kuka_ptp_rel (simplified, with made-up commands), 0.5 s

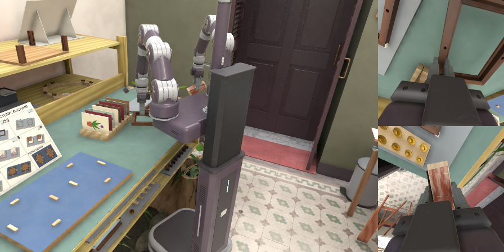R joints 30 4 50 87 0 38 -89, 373 -368 166, 1 -1 -100, 86 -50 1, 49. L joints -23 32 28 95 -1 27 -105, 413 40 89, -2 1 -100, -78 63 2, 15. Torso joints 793. Base. Camera -789 947 786, 60 -65 -46, -71 -70 6

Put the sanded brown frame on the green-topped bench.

R: PTP_REL {A1 -0.07, A2 0.00, A3 -0.01, A4 0.00, A5 -0.03, A6 0.01, A7 0.10}
R: GRIP(41.0)
L: PTP_REL {A1 -6.38, A2 6.31, A3 1.52, A4 -4.09, A5 -0.15, A6 -3.77, A7 -22.87}
L: GRIP(0.3)
